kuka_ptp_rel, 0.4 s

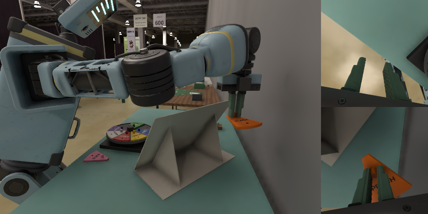R joints 115 57 -76 72 -94 105 -53, 554 -469 271, 1 0 -100, 92 -39 1, 10. L joints 110 71 -90 132 89 -89 -130, 364 301 163, -1 -1 -100, -19 -98 1, 32. Torso joints 445. Base. Camera 135 -846 433, 39 88 -27, 92 -40 0

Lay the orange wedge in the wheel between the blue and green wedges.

R: PTP_REL {A1 11.19, A2 -2.52, A3 -8.41, A4 11.70, A5 10.09, A6 1.35, A7 -0.80}
R: GRIP(0.0)
L: PTP_REL {A1 1.70, A2 -0.05, A3 -1.94, A4 -0.02, A5 0.21, A6 0.60, A7 0.03}
